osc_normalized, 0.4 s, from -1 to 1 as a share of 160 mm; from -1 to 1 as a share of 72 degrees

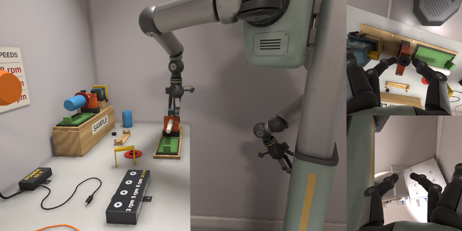R -41 -223 717, -61 -17 -78, 10 -99 14, 25, tips 0 -22 145, 23 102 129, 0 21 146, -23 101 131. L 493 -33 963, 0 0 -100, -66 75 0, 35, tips 0 28 145, 23 -102 129, 0 -25 146, -23 -99 133. Base. Camera -83 851 1241, 54 -80 -27, -83 -56 -1

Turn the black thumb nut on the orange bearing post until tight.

[0.000, 0.000, 0.000, 0.000, 0.000, 0.000, 0.61, 0.000, 0.000, 0.000, 0.000, 0.000, 0.000, 0.000, 0.000, 0.000, 0.000, 0.000, 0.000, 0.000, 0.003, 0.001, 0.007, 0.001, -0.006, 0.61, 0.000, -0.040, -0.001, 0.000, 0.000, 0.000, 0.000, 0.031, 0.000, 0.000, 0.000, 0.000, 0.000, 0.000, 0.000]
